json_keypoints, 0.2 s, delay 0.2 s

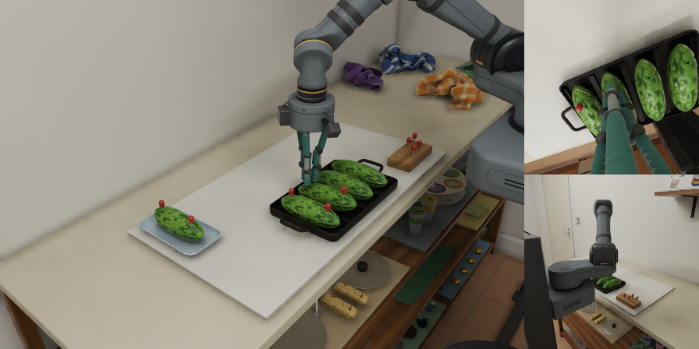R 468 262 78, 3 2 -100, 37 -93 -1, 11. Base. Camera -146 1034 671, 61 -61 -51, -73 -68 -6
{"arm": {"points": [464.2, 259.3, 197.7, 462.4, 276.1, 78.0, 473.8, 247.7, 77.7]}, "base": [0.0, 0.0, 0.000]}

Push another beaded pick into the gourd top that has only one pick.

{"arm": {"points": [464.2, 259.3, 197.7, 463.0, 274.6, 78.0, 473.2, 249.2, 77.7]}}
